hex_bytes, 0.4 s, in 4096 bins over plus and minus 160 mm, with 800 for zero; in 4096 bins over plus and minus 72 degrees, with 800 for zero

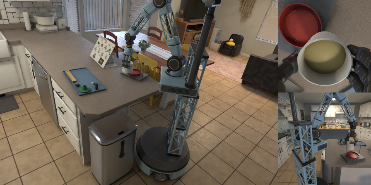R -43 756 1772, -2 100 1, -24 0 -97, 103, tips 0 -64 176, 30 57 178, 0 63 178, -30 54 178. Base. Camera 923, 5 52 85, 100 -10 0

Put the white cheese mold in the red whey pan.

A754528A28048077FC6AD800800800800800800800800800800800800800800800
